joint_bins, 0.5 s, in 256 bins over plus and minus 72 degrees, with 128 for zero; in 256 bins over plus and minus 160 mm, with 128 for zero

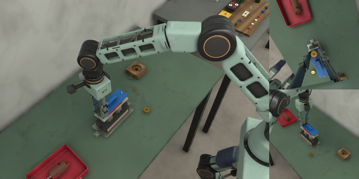R joints 7 43 18 72 -13 67 -50, 626 35 1005, 0 0 -100, 87 -49 0, 32. Torso joints 374. Base. Camera 333 531 1841, 19 -59 -79, -95 -31 1

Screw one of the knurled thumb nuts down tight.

135 130 141 129 118 129 69 32 128 128 128 128
